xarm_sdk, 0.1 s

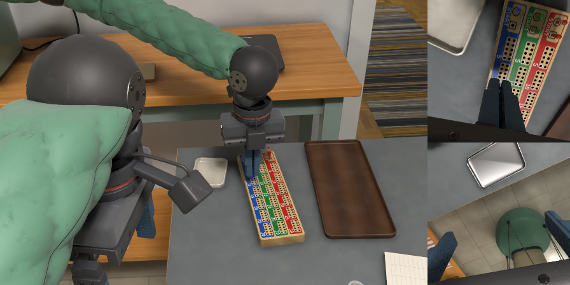R 635 95 246, 0 0 -100, 0 -100 0, 110. L 714 513 56, -1 0 -100, 96 29 0, 3. Camera 798 -200 626, -18 80 -57, 98 18 -5
right.set_servo_cartesian([634.8, 94.9, 245.6, 179.9, 0.2, 0.0])
right.set_gripper_position(850)
left.set_servo_cartesian([713.8, 513.5, 56.4, -179.7, -0.2, 107.1])
left.set_gripper_position(24)

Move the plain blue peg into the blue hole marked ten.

right.set_servo_cartesian([634.3, 95.1, 245.9, 179.9, 0.0, 0.0])
left.set_servo_cartesian([714.7, 510.8, 52.3, -180.0, 0.2, 107.1])
left.set_gripper_position(0)
